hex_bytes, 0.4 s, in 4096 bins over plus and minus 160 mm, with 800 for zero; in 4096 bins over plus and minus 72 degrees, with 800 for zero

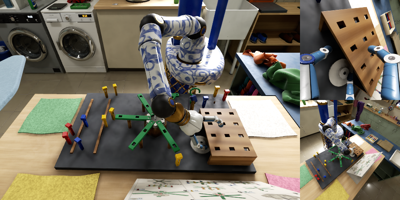R 214 550 399, 71 70 12, 43 -29 -85, 100, tips 0 -58 147, 50 29 147, -50 29 147. Base. Camera 614, -1 69 73, 100 1 0

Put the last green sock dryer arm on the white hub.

8416A57BB8008008004D0800800800800800800800800800800800800
